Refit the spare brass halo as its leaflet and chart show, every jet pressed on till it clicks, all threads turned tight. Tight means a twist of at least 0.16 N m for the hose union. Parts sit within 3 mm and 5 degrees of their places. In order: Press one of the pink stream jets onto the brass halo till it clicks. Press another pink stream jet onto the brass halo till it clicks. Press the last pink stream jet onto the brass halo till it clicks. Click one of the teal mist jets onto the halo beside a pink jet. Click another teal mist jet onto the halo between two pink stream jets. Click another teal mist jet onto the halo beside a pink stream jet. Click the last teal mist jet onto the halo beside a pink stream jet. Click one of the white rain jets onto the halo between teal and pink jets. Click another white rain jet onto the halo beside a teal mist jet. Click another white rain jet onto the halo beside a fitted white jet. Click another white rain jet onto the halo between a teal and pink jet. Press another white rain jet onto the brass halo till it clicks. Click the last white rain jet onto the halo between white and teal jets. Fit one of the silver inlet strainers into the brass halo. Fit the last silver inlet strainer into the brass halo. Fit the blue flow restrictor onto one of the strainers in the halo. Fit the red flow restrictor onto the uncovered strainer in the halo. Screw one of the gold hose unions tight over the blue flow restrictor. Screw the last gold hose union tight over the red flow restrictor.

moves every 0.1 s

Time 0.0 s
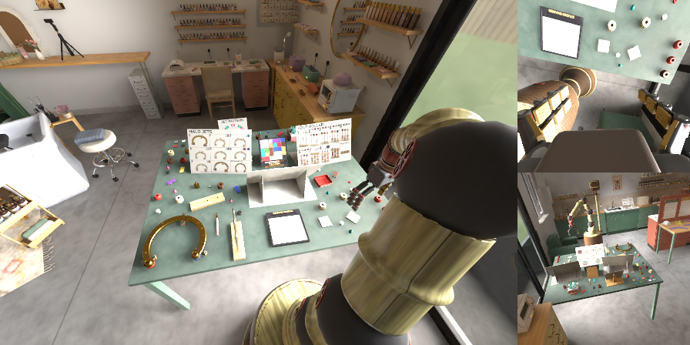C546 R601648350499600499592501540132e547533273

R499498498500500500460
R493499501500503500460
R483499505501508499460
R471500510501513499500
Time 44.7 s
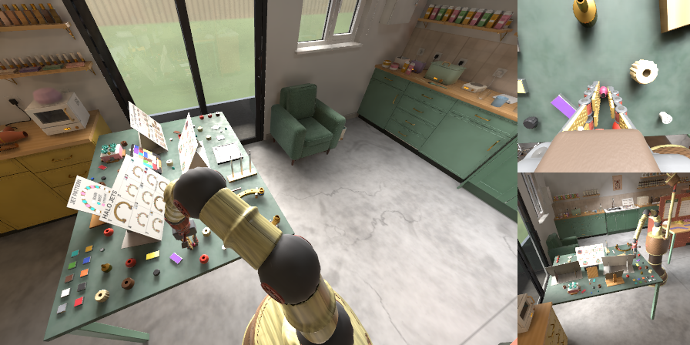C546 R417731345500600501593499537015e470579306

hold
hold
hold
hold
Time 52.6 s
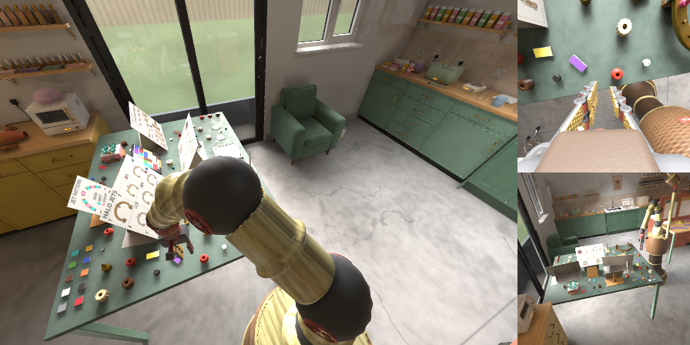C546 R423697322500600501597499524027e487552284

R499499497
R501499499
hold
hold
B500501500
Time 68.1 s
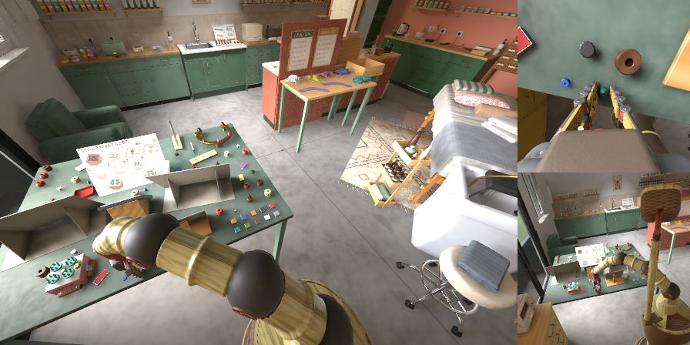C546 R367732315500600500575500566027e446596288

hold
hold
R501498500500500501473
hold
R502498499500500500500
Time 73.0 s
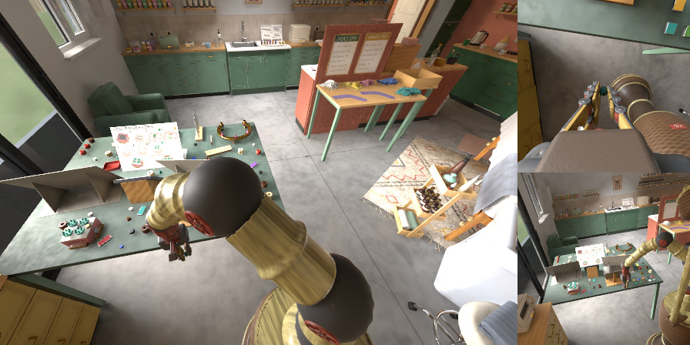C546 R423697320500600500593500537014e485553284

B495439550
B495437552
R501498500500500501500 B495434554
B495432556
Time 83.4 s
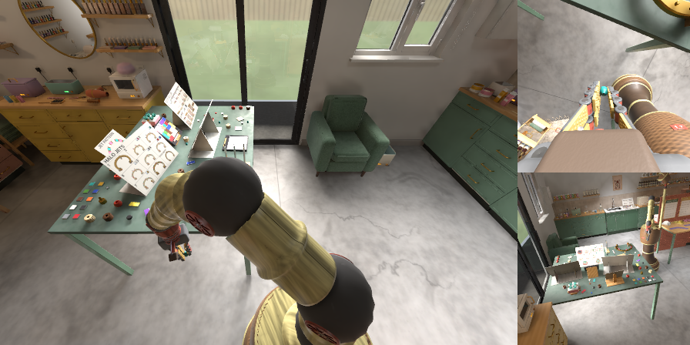C546 R423697320500600500593500537014e488552284

B510480514
B512476517
B515472520
B517468523
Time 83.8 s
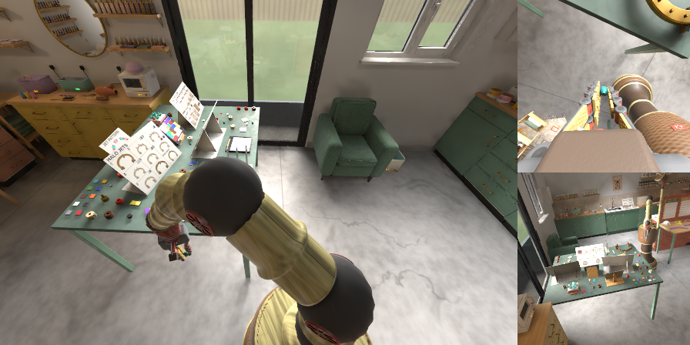C546 R423697320500600500593500537014e487552283

B519464526
B521460528
B523457531
B525454533
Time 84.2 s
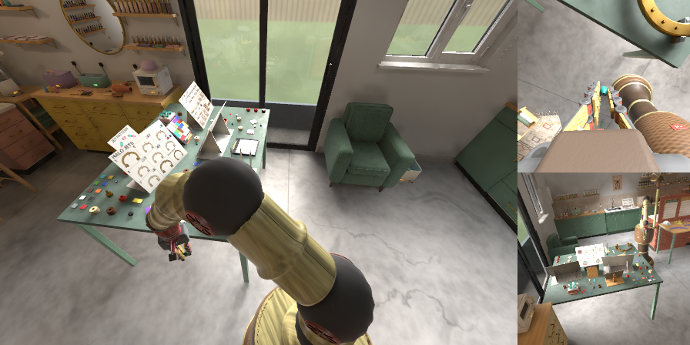C546 R423697320500600500593500537014e488552284

B526451535
B528448538
B530445540
B531442541
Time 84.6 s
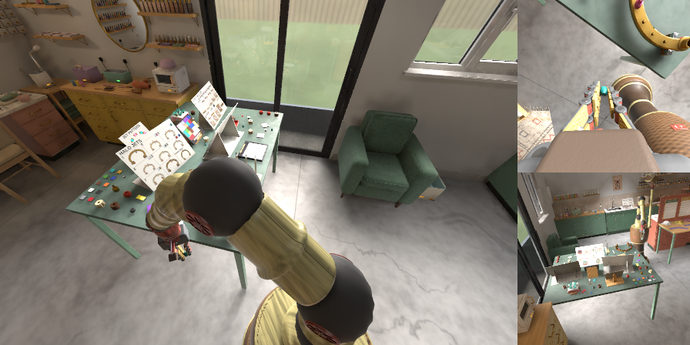C546 R423697320500600500593500537014e486553282

B532440543
B534439545
B535437546
B535435546
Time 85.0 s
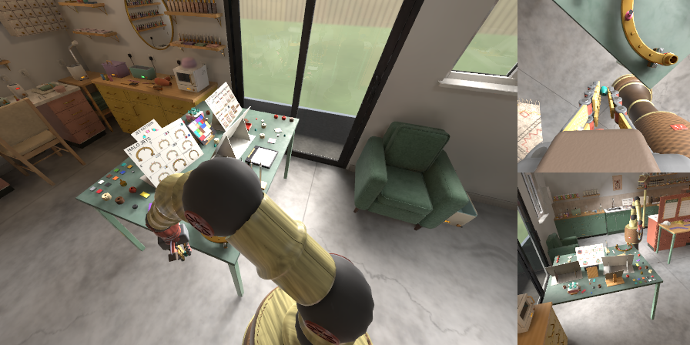C546 R423697320500600500593500537014e485553282

B536434547
B537433549
B538432549
B538432549
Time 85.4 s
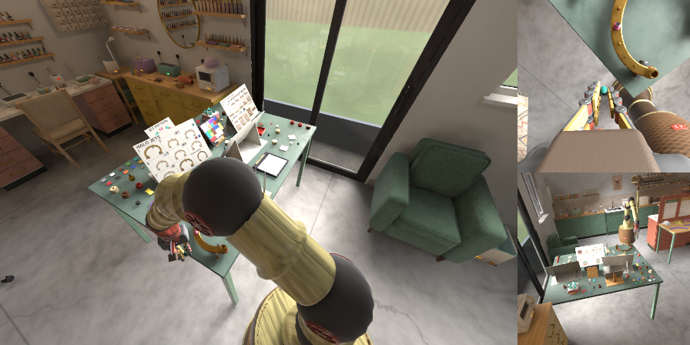C546 R423697320500600500593500537014e487553284

B538432549
B537432550
B537432550
B537433549
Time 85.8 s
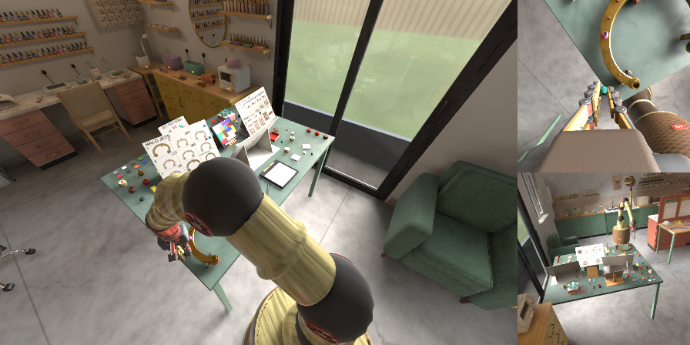C546 R423697320500600500593500537014e487553284

B537434548
B536435547
B535436546
B534438545
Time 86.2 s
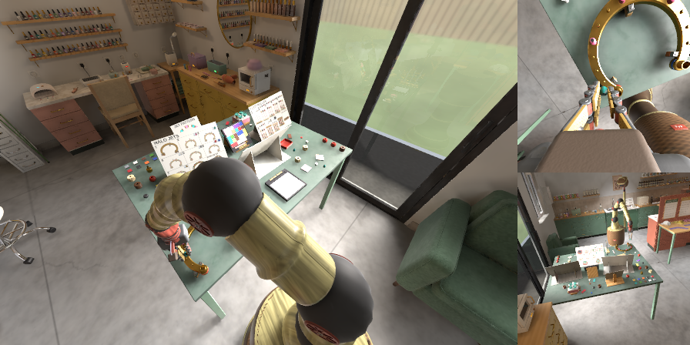C546 R423697320500600500593500537014e485553282

B533440543
B531442541
B530444540
B528447539
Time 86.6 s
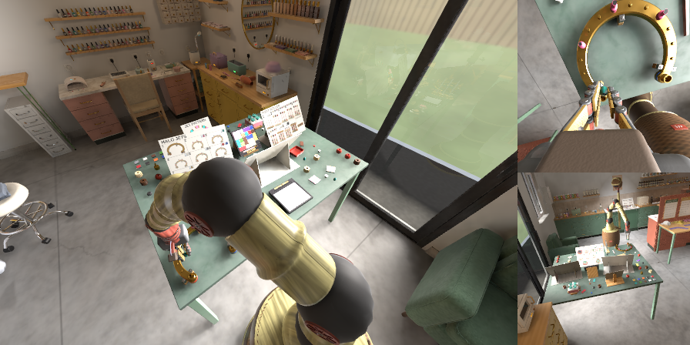C546 R423697320500600500593500537014e487553283

B527450536
B525453534
B524456531
B521459529
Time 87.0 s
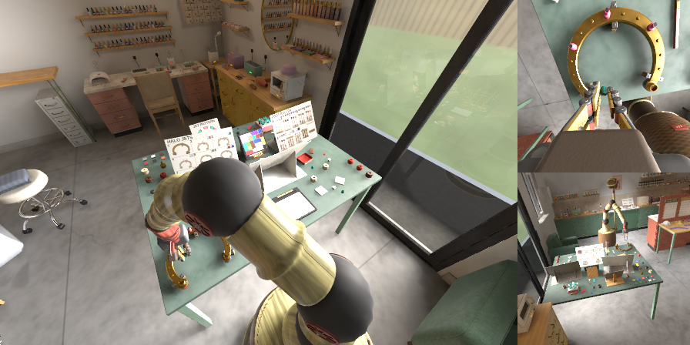C546 R423697320500600500593500537014e486553282

B519463526
B517467524
B516471521
B513475518
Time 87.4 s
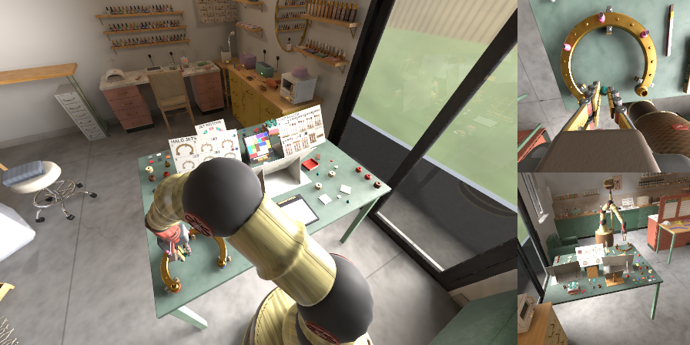C546 R422697320500600500593500537014e486553282

B511479515
B508483512
B506488509
B504492506
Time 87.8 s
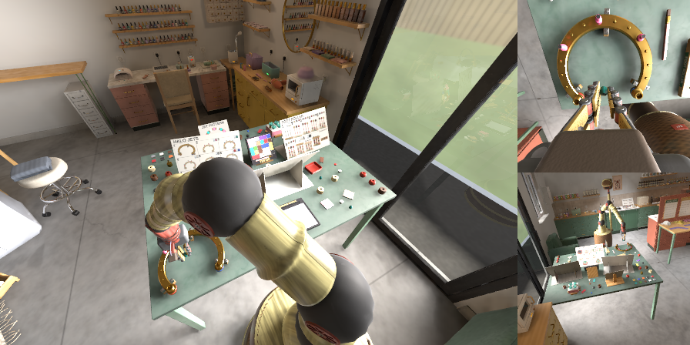C546 R423697319500600500593500537014e487553283

hold
hold
hold
hold
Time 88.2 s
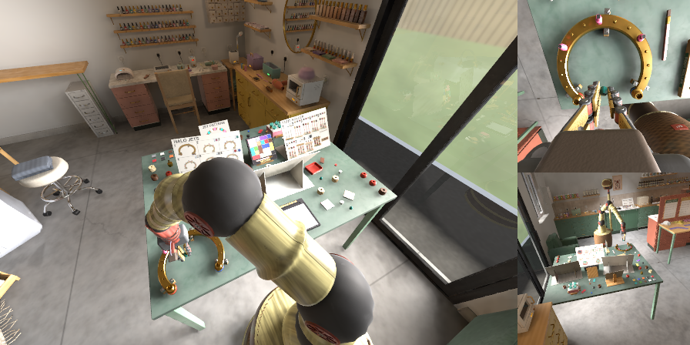C546 R423697320500600500593500537014e488553284

hold
R490499501500501500500
R477501502
R464503504500502500500
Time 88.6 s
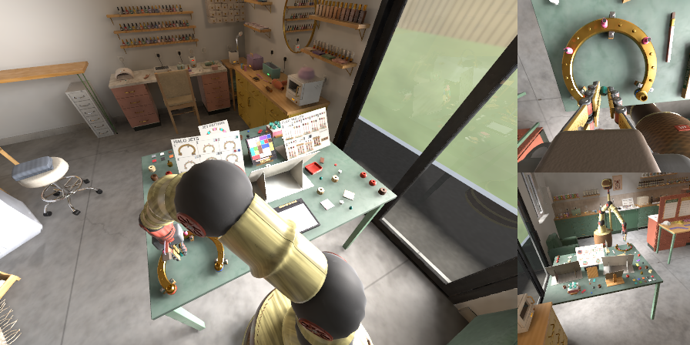C546 R416698321500600500593500536014e484554284

R457504504500503500500
R453503504500503501500
R453503505500503501500
R455505505500503501500
